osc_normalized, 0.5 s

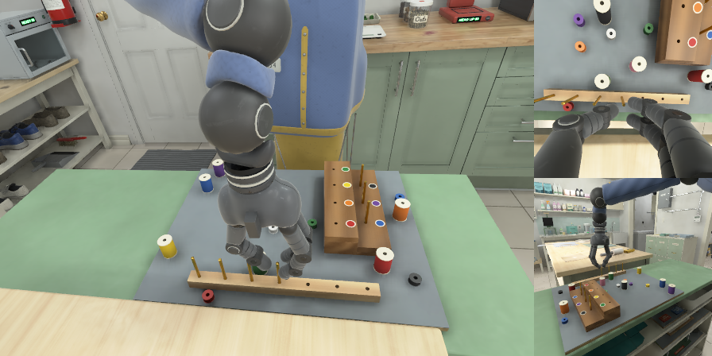R 794 150 104, -7 6 -100, -17 98 7, 13, tips 0 -18 177, 15 17 178, -15 17 178. Camera 1080 271 509, -73 -30 -61, -32 94 -9

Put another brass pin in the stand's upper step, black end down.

[0.001, -0.005, -0.088, 0.000, 0.000, 0.000, 0.83, 0.000, 0.000, 0.000, 0.000, 0.000, 0.000, 0.000, 0.000, 0.000]
